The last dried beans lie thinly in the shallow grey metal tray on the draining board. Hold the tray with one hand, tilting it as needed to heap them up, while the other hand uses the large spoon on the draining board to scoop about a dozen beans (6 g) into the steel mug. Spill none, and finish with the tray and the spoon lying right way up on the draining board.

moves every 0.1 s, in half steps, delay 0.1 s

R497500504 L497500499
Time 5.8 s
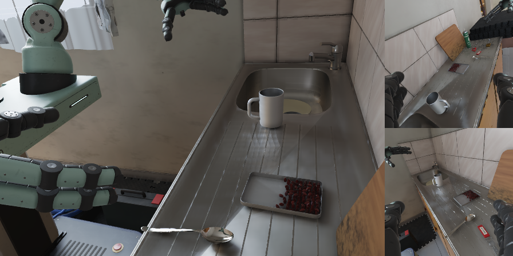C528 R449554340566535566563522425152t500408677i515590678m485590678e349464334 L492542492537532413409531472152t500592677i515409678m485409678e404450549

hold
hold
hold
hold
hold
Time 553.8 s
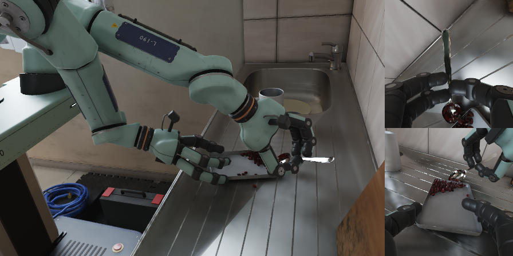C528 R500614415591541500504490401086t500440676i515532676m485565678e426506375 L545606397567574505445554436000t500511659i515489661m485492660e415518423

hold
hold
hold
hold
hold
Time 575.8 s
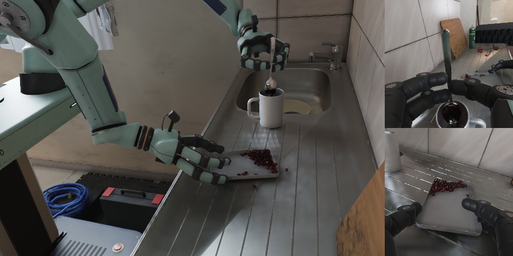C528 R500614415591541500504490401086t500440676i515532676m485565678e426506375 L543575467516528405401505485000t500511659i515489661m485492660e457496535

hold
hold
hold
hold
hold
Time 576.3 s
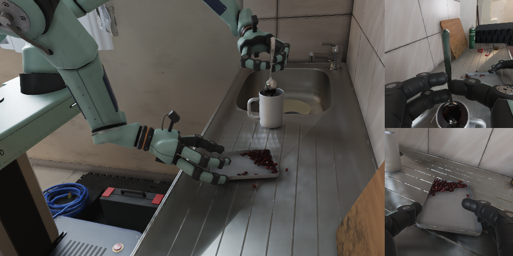C528 R500614415591541500504490401086t500440676i515532676m485565678e426506375 L543575467516528405401505485000t500511659i515489661m485492660e457496535

hold
Le522548491
hold
Le521552501
L496498500
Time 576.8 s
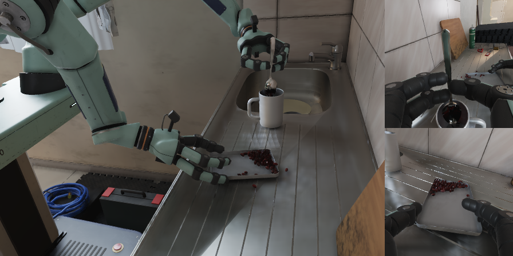C528 R500614415591541500504490401086t500440676i515532676m485565678e426506375 L543575466516528405401505485000t500511659i515489661m485492660e457497538

L496490500500498500500
L496478495502496499500
L497464490504494498500
L497460484506492499500
L498462474509488500500
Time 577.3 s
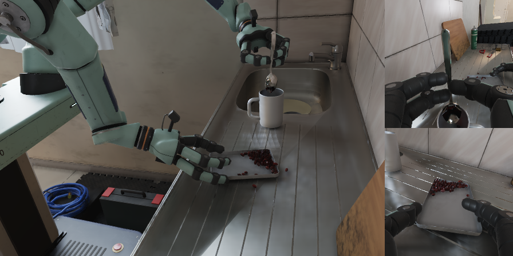C528 R500614415591541500504490401086t500440676i515532676m485565678e426506375 L543568464520530407402506481000t500511659i515489661m485492660e453490537

L498478459513484500500
L499498438519482498500
L500516422523478498500
L500524413526476498500
L498526410529476499500
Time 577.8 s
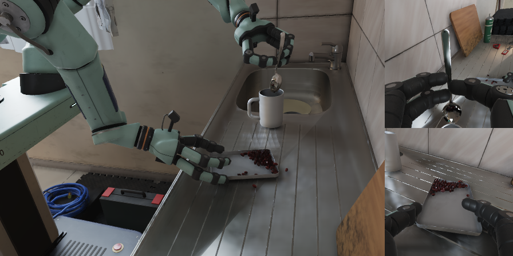C528 R500614415591541500504490401086t500440676i515532676m485565678e426506375 L544569448535545418406511467000t500511659i515489661m485492660e449478526

L498526410529476499500
L496530411529476499500
L495534411530476499500
L494538414530476499500e513528358
L492548419530476497500e510538346
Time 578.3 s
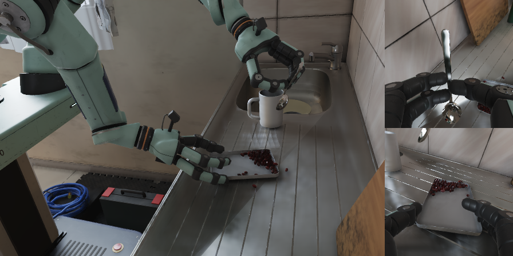C528 R500614415591541500504490401086t500440676i515532676m485565678e426506375 L546577425549565441414522453000t500511659i515489661m485492660e447474504

L485556432527476496500e522556385
L491544449522480494500e545576451
L493534468514484493500
L482536473513488496500
L485528465513490494500
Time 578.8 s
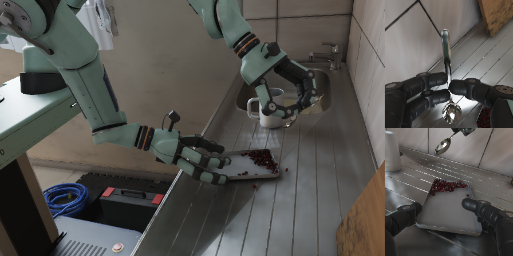C528 R500614415591541500504490401086t500440676i515532676m485565678e426506375 L549586411558572462423533445000t500511659i515489661m485492660e449480488

L492538457517486494500
L501548442522480494500e524608399
L501554433524478495500
L497548435523480493500
L498544445522482494500
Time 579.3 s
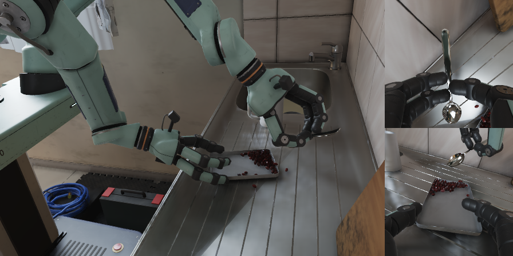C528 R500614414591541500504490401086t500440676i515532676m485565678e426506375 L551597397565575485434546441000t500511659i515489661m485492660e448495465

L495542453518486496500
L491546462514490497500
L487538478510494497500
L485526492
L484508499
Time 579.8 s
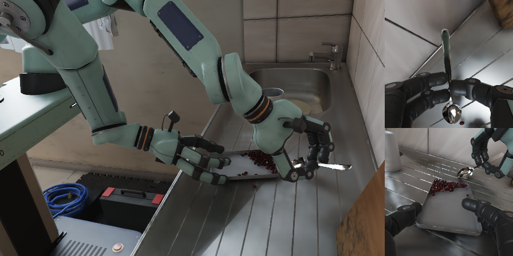C528 R500614415591541500504490401086t500440676i515532676m485565678e426506375 L551606389567575500439554441000t500511659i515489661m485492660e447512452

L480500501499500498500
L478498500
L471502501
L469504500
L470500499
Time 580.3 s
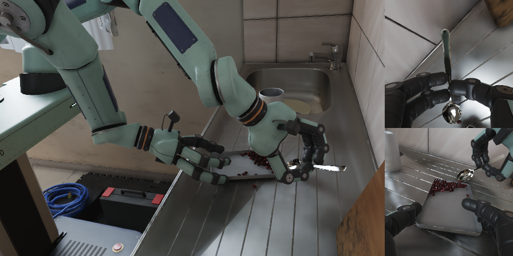C528 R500614415591541500504490401086t500440676i515532676m485565678e426506375 L547607389567574500440554441000t500511659i515489661m485492660e446509452

L475498499
L478498500
L480500501
L483500502
L489500501
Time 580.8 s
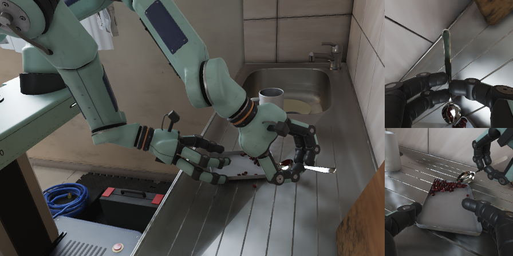C528 R500614415591541500504490401086t500440676i515532676m485565678e426506375 L544607389567574500440554441000t500511659i515489661m485491660e444506451

hold
hold
hold
hold
hold
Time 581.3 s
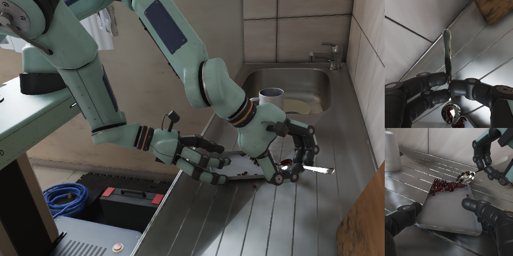C528 R500614415591541500504490401086t500440676i515532676m485565678e426506375 L544607389567574500440554441000t500511659i515490661m485491660e444506451

hold
hold
hold
hold
hold
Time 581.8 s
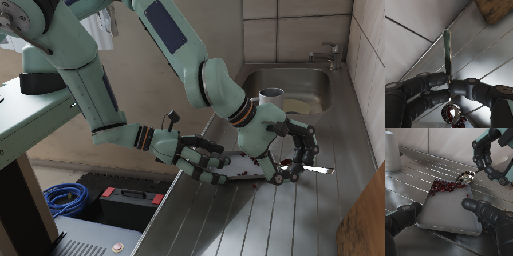C528 R500614415591541500504490401086t500440676i515532676m485565678e426506375 L544607389567574500440554441000t500511659i515490661m485491660e444506451

hold
hold
hold
hold
L494494501
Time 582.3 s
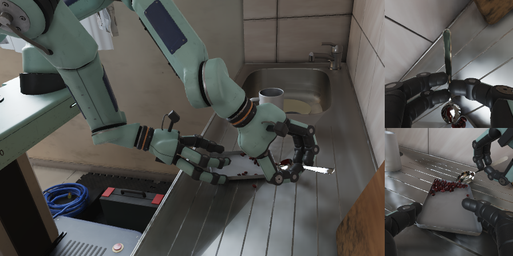C528 R500614415591541500504490401086t500440676i515532676m485565678e426506375 L544607389567574500440554441000t500511659i515490661m485491660e444506451

L496490500
L502486499
L509484500
L516488501
L521494501
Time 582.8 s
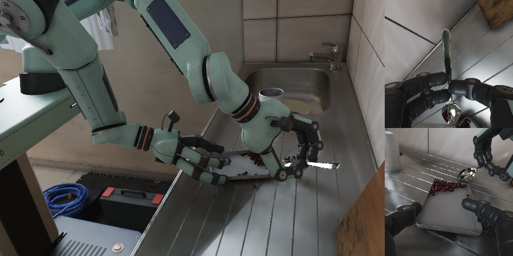C528 R500614415591541500504490401086t500440676i515532676m485565678e426506375 L546604389567574500440554441000t500511659i515489661m485492660e445506452

L516500501
L508502503
L498500501
R496500502
hold
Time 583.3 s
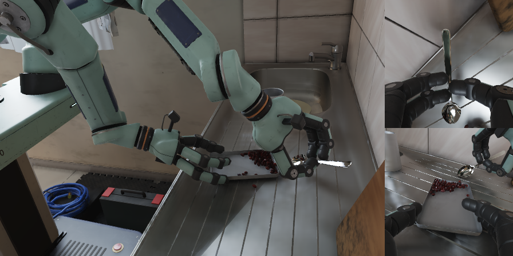C528 R500614415591541500504490401086t500440676i515532676m485565678e426506375 L551604389567574500440554441000t500511659i515489661m485492660e447510453

hold
hold
hold
hold
hold
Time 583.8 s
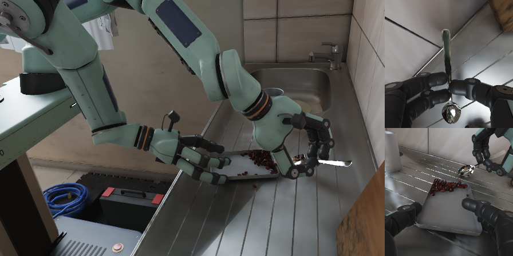C528 R500614415591541500504490401086t500440676i515532676m485565678e426506375 L551604389567574500440554441000t500511659i515489661m485492660e447510453

hold
hold
hold
L486504503
hold
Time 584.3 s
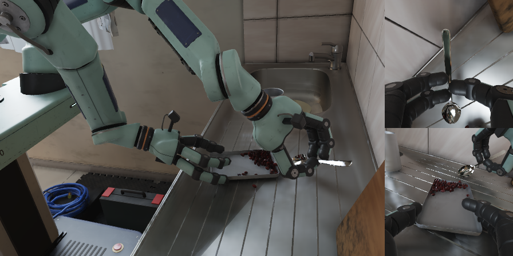C528 R500614415591541500504490401086t500440676i515532676m485565678e426506375 L551604389567574499440554441000t500511659i515489661m485492660e447510453

hold
L487504500496502502500
L483506502490502503500
L480510505490502503500
L481510502492502502500
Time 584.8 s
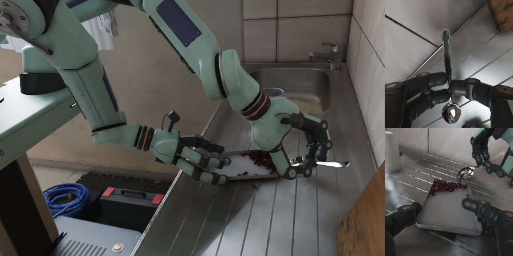C528 R500614415591541500504490401086t500440676i515532676m485565678e426506375 L549605390566575495439549438000t500511659i515489661m485492660e447507455

L482508500496500502500
L480502501
L478500500
L478500500
L478500500
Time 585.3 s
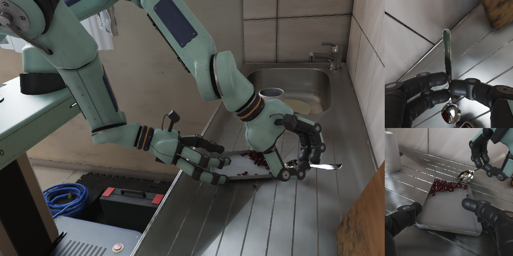C528 R500614415591541500504490401086t500440676i515532676m485565678e426506375 L546606390565576494438548437000t500511659i515490661m485491660e447505455

L480500501e510548488
L482500500
L484500499
hold
L491500500
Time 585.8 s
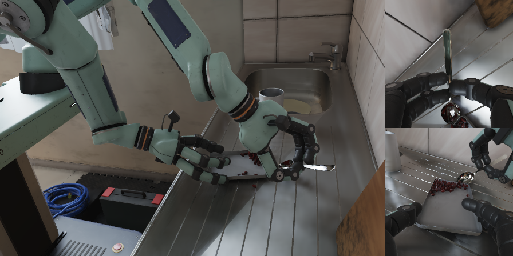C528 R500614415591541500504490401086t500440676i515532676m485565678e426506375 L544606390565576494438548438000t500511659i515490661m485491660e445503454

hold
hold
hold
hold
hold
